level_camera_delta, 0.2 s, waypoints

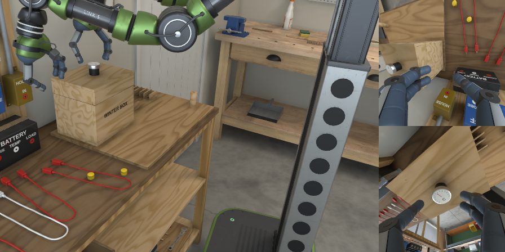R -293 366 1137, 15 97 -17, 82 -2 57, 69, tips 0 -44 145, 12 43 147, -12 42 146. L -361 370 923, 14 91 40, -52 41 -75, 41, tips 0 30 145, 12 -29 146, -12 -28 146. Base. Camera 642, 3 47 88, 100 -7 0

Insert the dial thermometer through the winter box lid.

R516483503500500500501i500501500m500501500 L500500500500500500499t500500500i500500500m500500500 B500500500
